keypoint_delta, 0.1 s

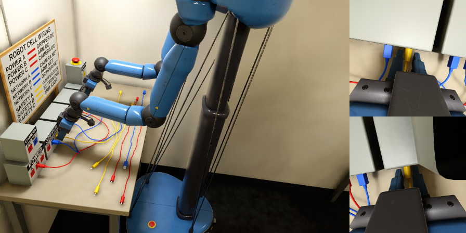R -378 829 1253, -41 91 2, 4 0 100, 22. L -392 832 908, -41 91 2, 5 0 100, 22. Base. Camera 1711, 9 58 81, 99 -15 0

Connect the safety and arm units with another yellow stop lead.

R503494499499501502500501502 L503494500499501500500501500 B500500500
